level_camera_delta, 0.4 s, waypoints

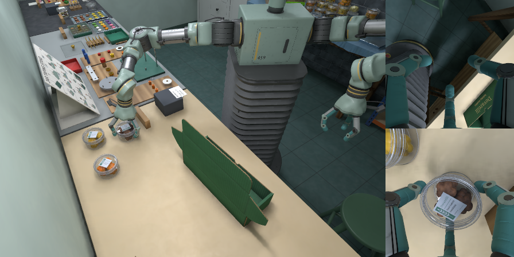R -320 769 741, -16 98 -9, 85 19 50, 88, tips 0 -52 147, 46 27 146, -44 26 146. L 535 640 600, -4 98 -19, 14 -19 -97, 70, tips 0 43 145, 37 -21 145, -37 -21 145. Base. Camera 805, -1 72 70, 100 2 0

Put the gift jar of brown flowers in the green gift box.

R500500500500500500479t500521497i470482493m529484493 L500500500500500500501t500500500i500500500m500500500 B500500500
